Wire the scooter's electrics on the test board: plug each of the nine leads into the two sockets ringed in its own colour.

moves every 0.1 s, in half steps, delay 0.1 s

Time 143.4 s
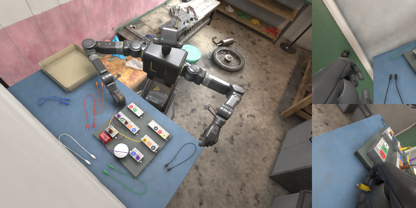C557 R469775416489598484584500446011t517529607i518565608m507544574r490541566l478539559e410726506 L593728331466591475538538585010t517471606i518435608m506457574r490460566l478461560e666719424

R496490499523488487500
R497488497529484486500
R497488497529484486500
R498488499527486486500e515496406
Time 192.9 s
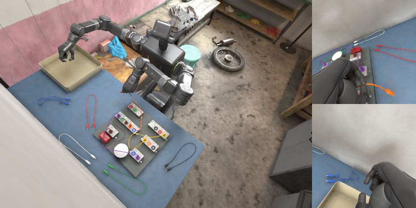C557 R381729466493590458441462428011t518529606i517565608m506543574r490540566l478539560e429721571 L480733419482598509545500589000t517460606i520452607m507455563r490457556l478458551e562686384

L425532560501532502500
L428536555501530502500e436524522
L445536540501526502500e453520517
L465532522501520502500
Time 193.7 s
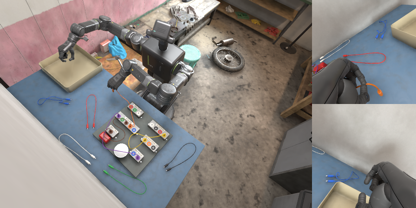C557 R381729466493590458441462428011t518529606i517565608m506543574r490540566l478539560e429721570 L458748435486598515574500567000t517460606i520452607m507455563r490457556l478458551e542695389

L511542478500514500500
L513542478500512500500
L514538475500508500500
L518536474e522516483
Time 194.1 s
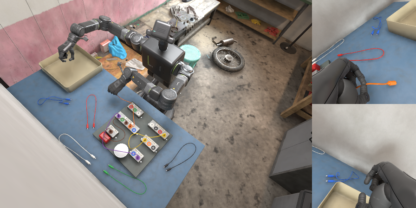C557 R381729466493590458441462428011t518529606i517565608m506543574r490540566l478539560e429721570 L460758430488598517580500560000t517460606i520451607m507455563r490457556l478458551e545702385

L519532472e523514485
L517530472
L516528475
L514524477
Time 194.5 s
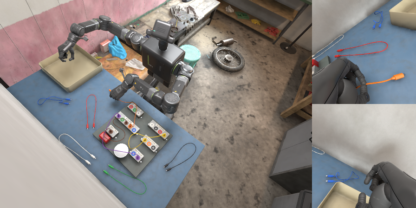C557 R381728466493590458441462428011t518529606i517565608m506543574r490540566l478539560e429721571 L463765425488598517581500559000t517460606i520451607m507455563r490457556l478458551e550707381

L515522479
L514522477
L514526477
L514526477
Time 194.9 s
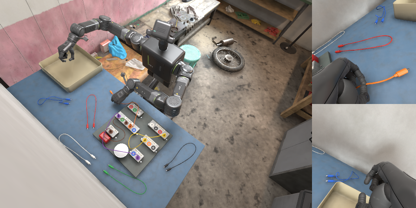C557 R381729466493590458441462428011t518529606i517565608m506543574r490540566l478539560e429721571 L466770420488598517581500559000t517460606i520452607m507455563r490457556l478458551e554710379

L514520482
L511512487
hold
L502500499
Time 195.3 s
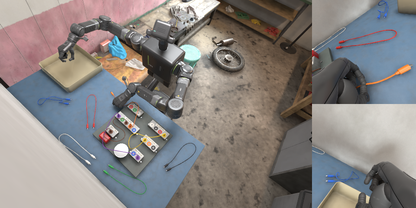C557 R381729466493590458441462428011t518529606i517565608m506543574r490540566l478539560e429721571 L468774416488598517581500559000t517460606i520451607m507455563r490457556l478458551e558714377

hold
hold
hold
Lt502489494
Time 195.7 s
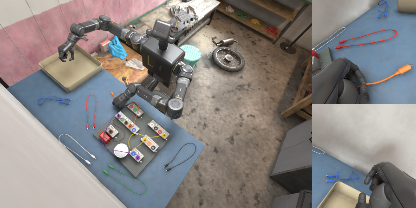C557 R381729466493590458441462428011t518529606i517565608m506543574r490540566l478539560e429721571 L467775416488598517581500559000t517460606i520451607m507455563r490457556l478458551e558714377

Lt501496498i500502496m500501503r500501502l500501501
Lt500510501i498485501m500502507r500502506l501502505
Lt499520501i497475501m500501507l501502506
Lt499522502i497473501l501502507
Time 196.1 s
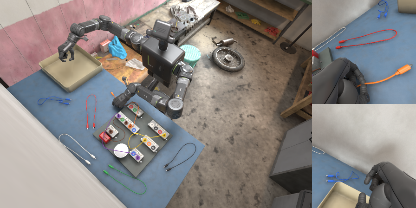C557 R381729466493590458441462428011t518529606i517565608m506543574r490540566l478539560e429721571 L467775416488598517581500559000t517464606i519445607m507457567r490459559l478459553e558714377

Lt499516501m499500506r500500502
Lt499507499i499494499r500500502
Ll500500502
Lt500500499i500501500r500500502
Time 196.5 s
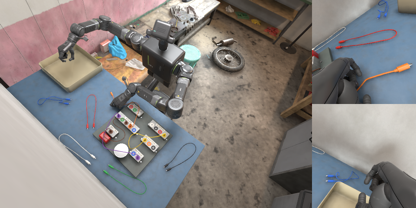C557 R381729466493590458441462428011t518529606i517565608m506543574r490540566l478539560e429721571 L467775416488598517581500559028t516483607i516423607m506457574r490459563l479461559e558714377

Lr500500502
hold
Lr500500502
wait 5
L499494498
L495490495
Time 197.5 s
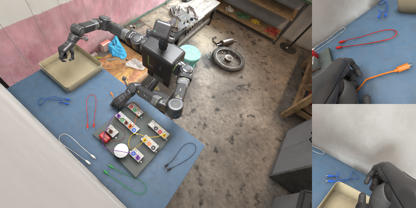C557 R381729466493590458441462428011t518529606i517565608m506543574r490540566l478539560e429721571 L467775416488598517581500559027t516483606i516424607m506457574r490459566l478461560e558714377

L493480496e493484504
L492472500e493480504
L491460513e488474508
L492452523e484470511
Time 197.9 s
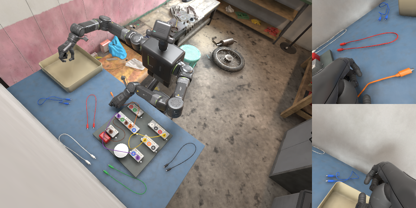C557 R381729466493590458441462428011t518529606i517565608m506543574r490540566l478539560e429721571 L466771416488598517581500559027t516483606i516424607m506457574r490459566l478461560e557711378

L492452531
L495462533
L498480523
L500492508
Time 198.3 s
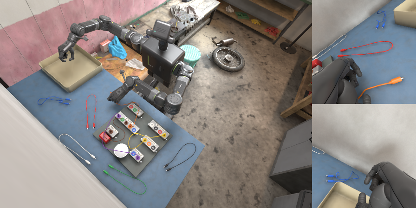C557 R381728466493590458441462429011t518529606i517565608m506543574r490540566l478539560e429721571 L463762421488598517581500559027t516483606i516424607m506457574r490459566l478461560e553706380

hold
hold
L502478501501502502500t501497500i500503500
L500460508504502505500t502492500i501508500
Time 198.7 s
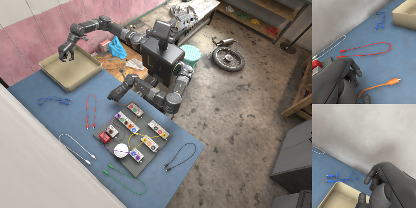C557 R381729466493590458441462428011t518529606i517565608m506543574r490540566l478539560e429721570 L463762422488598517581500559027t516483606i516424607m506457574r490459566l478461560e552705381

L491464534511508509500t501492500i500504500
L484486561518512512500t500493498i501506498m500500499r500500498l501500498
L480516564520512511500t499503500i500501500m501500500r501500500l501500500e476530505
R502498499 L485536550517510510500t500499500i500504501
